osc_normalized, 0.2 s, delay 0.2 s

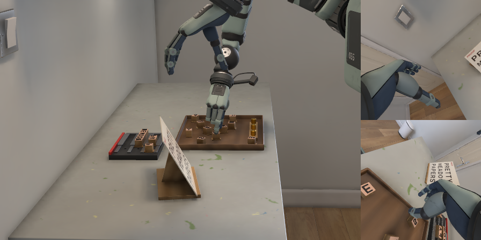R 416 -254 65, 12 -4 -99, 34 94 0, 23, tips 12 14 105, 13 64 105, 5 36 62, -8 34 55. L 520 213 329, 0 0 -100, -100 0 0, 81, tips 13 10 103, 18 -89 104, 3 -89 105, -11 -90 102. Base. Camera 642 1304 540, -8 -96 -28, -100 9 -4

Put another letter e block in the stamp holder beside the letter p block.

[-0.166, -0.016, -0.021, 0.026, 0.053, -0.031, 0.43, 0.000, 0.000, 0.000, 0.000, 0.000, 0.000, 0.000, 0.000, 0.000, 0.000, 0.000, 0.000, 0.000, 0.000, 0.000, 0.000, 0.000, 0.000, -1.00, 0.000, 0.000, 0.000, 0.000, 0.000, 0.000, 0.000, 0.000, 0.000, 0.000, 0.000, 0.000, 0.000, 0.000, 0.000]
